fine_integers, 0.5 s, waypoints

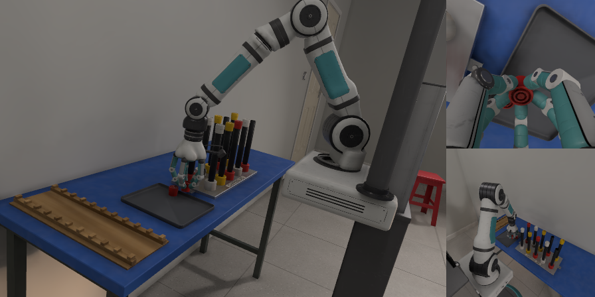R 481 188 66, 0 0 -100, 46 89 0, 25, tips 0 -19 145, 19 -6 145, 12 17 146, -12 17 146, -19 -7 146. Base. Camera -24 1056 475, 40 -88 -26, -88 -45 17
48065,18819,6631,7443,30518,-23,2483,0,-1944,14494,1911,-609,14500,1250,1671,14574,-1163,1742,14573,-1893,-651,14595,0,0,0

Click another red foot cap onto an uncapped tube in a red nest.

48978,14373,22438,7447,30527,-34,1037,0,813,12511,-1766,579,11420,-1203,-1621,11252,1116,-1595,11243,2024,706,11180,-7,21,-1
